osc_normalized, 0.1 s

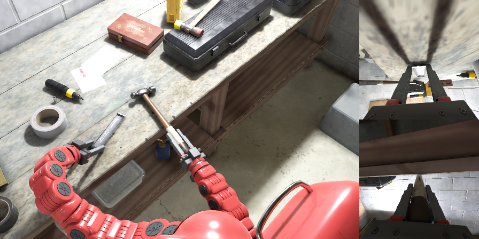R 549 442 18, 55 83 2, -82 54 20, 30. L 396 672 15, 74 -4 -67, 5 100 0, 35. Camera -78 172 1045, 55 22 -81, 40 -92 2

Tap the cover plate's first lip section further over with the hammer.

[0.011, -0.008, 0.026, 0.102, 0.149, -0.009, 1.00, 0.001, 0.002, -0.002, 0.004, 0.030, 0.000, 0.30]
